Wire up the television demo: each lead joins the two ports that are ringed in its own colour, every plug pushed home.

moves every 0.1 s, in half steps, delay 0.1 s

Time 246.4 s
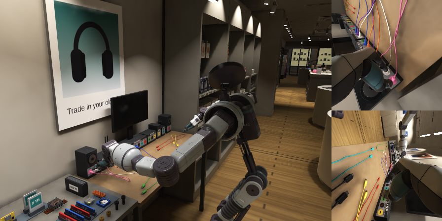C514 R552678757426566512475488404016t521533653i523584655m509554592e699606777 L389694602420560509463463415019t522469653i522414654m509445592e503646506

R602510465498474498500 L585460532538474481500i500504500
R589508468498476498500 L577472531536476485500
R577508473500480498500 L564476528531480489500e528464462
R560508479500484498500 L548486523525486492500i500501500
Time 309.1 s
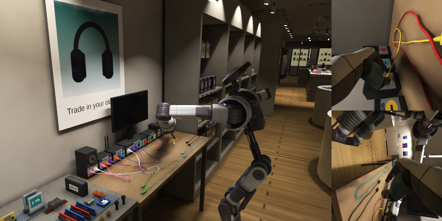C514 R608680794426566493499488401016t521533653i523584655m509554592e746600811 L491702796430557543454509412002t519459653i524429655m509444578e499607658

L483500512514500492500
L480504509518500490500
L479504507503502501500
L478502514494502507500
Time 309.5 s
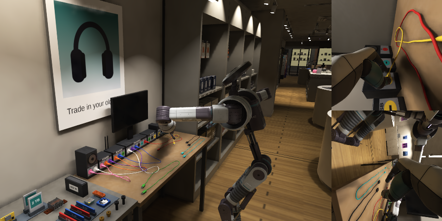C514 R608680793426566493499488401016t521533653i523584655m509554592e746600811 L491702796432557546455517412002t520459653i524429655m509444578e499614654

L475502517495500504500
hold
L496504502500500500500
L496506502
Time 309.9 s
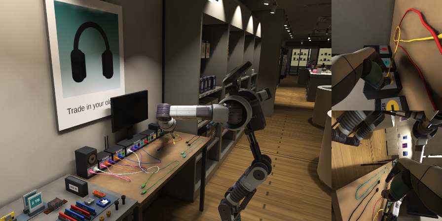C514 R608680794426566493499488401016t521533653i523584655m509554592e746600811 L491701796431557544454513412002t520459653i524429655m509444578e499610656

hold
hold
hold
hold
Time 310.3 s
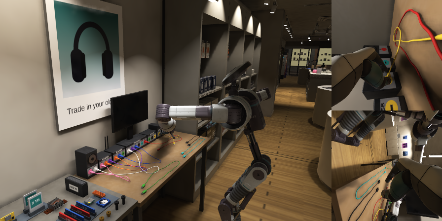C514 R608680794426566493499488401016t521533653i523584655m509554592e746600811 L491702796431557544454513412002t520459653i524429655m509444578e499611656

L494502502
L496502502
hold
Lt506469489
